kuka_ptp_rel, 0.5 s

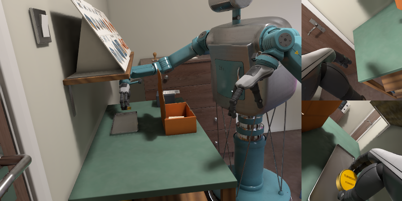R joints 60 45 -43 67 104 -60 -62, 618 -276 818, 14 25 -96, 48 83 28, 49, tips 15 13 124, 21 77 125, 4 77 125. L joints 17 50 24 136 57 -104 22, 420 382 942, 0 0 -100, -100 0 0, 96, tips 15 12 123, 21 -106 124, 4 -106 125. Torso joints 222. Base. Camera 959 908 1205, -37 -89 -28, -91 41 -9

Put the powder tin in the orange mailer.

R: PTP_REL {A1 -13.27, A2 11.10, A3 8.60, A4 16.77, A5 13.87, A6 -7.05, A7 -6.61}
R: GRIP(34.5)
R: SET_thumb({thumb_x 1.0, thumb_y 0.5, thumb_z -0.1})
L: PTP_REL {A1 0.00, A2 -0.01, A3 -0.04, A4 -0.08, A5 -0.03, A6 0.05, A7 -0.05}
